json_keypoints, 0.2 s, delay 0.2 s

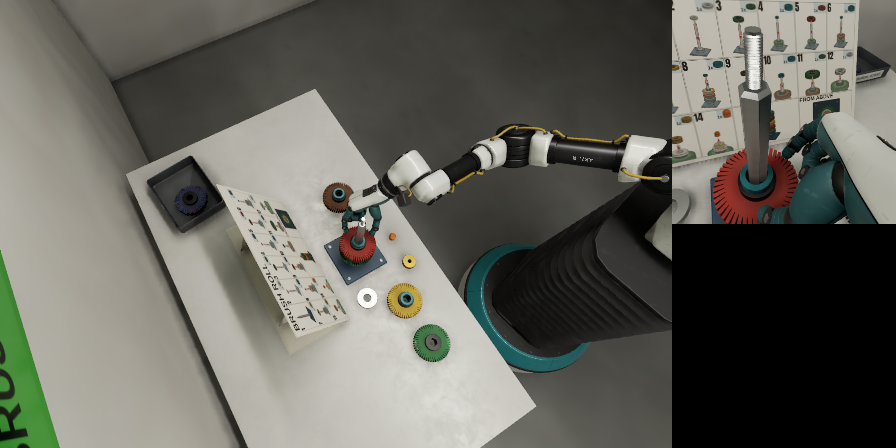R 550 -589 139, 37 33 -87, 67 -74 0, 36, tips 16 12 124, 15 82 125, 6 44 68, -10 40 59, -21 39 54. Base. Camera 870 -367 1145, -26 -26 -93, -74 67 2
{"arm": {"points": [505.7, -629.3, 243.4, 531.3, -568.5, 139.3, 569.1, -610.1, 139.5], "thumb": [15.9, 11.9, 124.5], "index": [14.7, 81.7, 125.4], "middle": [6.1, 44.3, 68.3], "ring": [-9.8, 40.4, 59.4], "little": [-21.4, 39.1, 53.8]}, "base": [0.0, 0.0, 0.000]}

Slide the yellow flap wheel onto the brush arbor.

{"arm": {"points": [475.6, -638.7, 254.7, 509.6, -581.6, 150.9, 540.6, -627.8, 150.6], "thumb": [15.4, 11.9, 124.4], "index": [14.7, 81.0, 125.4], "middle": [6.1, 43.3, 73.3], "ring": [-9.8, 40.4, 63.2], "little": [-21.8, 40.2, 58.2]}}
